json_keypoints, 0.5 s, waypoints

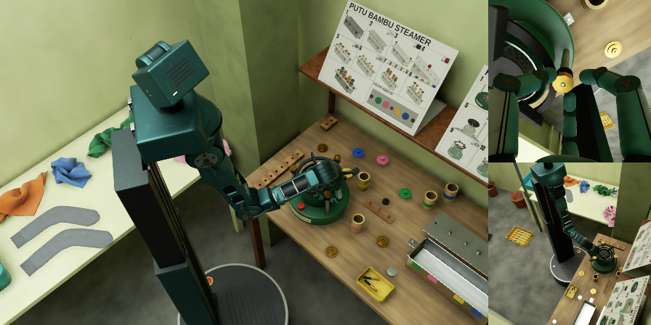R 461 49 198, 0 0 -100, -57 -82 0, 33, tips 0 -27 152, 20 12 151, -20 12 151. Base. Camera 110 -838 1648, 5 61 -79, 97 -22 -11
{"arm": {"points": [461.1, 48.1, 318.3, 476.4, 70.1, 198.4, 446.1, 26.9, 198.3], "thumb": [0.0, -27.2, 152.3], "index": [20.2, 11.7, 151.0], "middle": [-20.3, 11.7, 151.3]}, "base": [0.0, 0.0, 0.000]}

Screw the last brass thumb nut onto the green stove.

{"arm": {"points": [457.1, 8.2, 318.5, 464.6, 36.9, 198.6, 449.5, -20.4, 198.5], "thumb": [0.0, -27.2, 151.7], "index": [23.5, 13.7, 151.5], "middle": [-23.6, 13.8, 151.9]}, "base": [-0.3, 0.0, 0.000]}
